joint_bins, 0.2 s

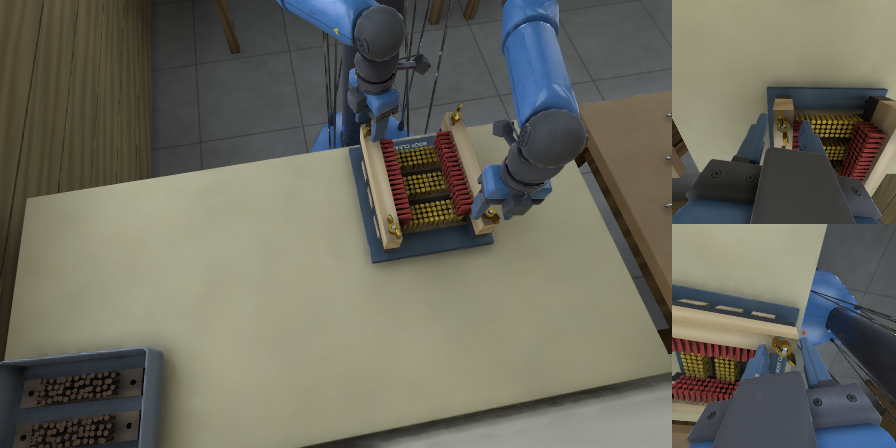R joints -30 -18 121 0 -103 98, 290 -96 131, 0 0 -100, -93 -37 0, 46. L joints -17 16 85 0 -100 7, 514 87 131, 0 0 -100, -17 -99 0, 46. Torso joints 809. Base. Camera 767 -234 789, -38 5 -92, 16 99 -1

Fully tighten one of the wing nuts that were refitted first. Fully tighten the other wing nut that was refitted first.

130 134 138 128 113 118 126 127 125 146 128 113 129 125 128 128 128 128
